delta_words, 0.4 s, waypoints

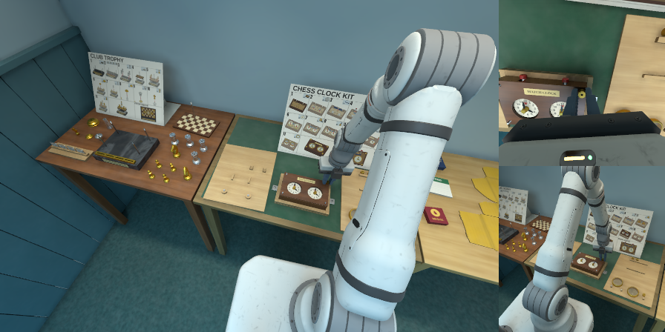R 307 698 468, 1 100 0, 100 -1 -10, 14. Base. Camera 764, 0 79 61, 100 0 0

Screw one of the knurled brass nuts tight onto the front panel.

R right 0 open 15
